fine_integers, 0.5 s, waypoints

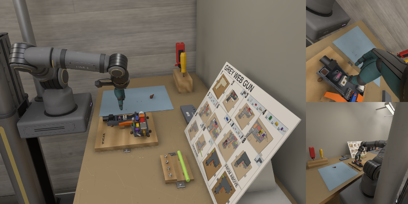R 344 -159 84, 0 -5 -100, 3 100 -5, 21, tips 13 16 105, 12 63 105, 5 36 62. Base. Camera 399 -1132 535, 7 90 -42, 99 -10 -6
34381,-15922,8400,457,31399,-795,2119,1253,1599,10465,1241,6323,10533,527,3633,6246,0,0,0

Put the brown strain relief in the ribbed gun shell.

45339,2034,8051,5664,30917,-235,2976,1258,971,10459,1257,6764,10522,523,3632,6255,-4,-6,-1
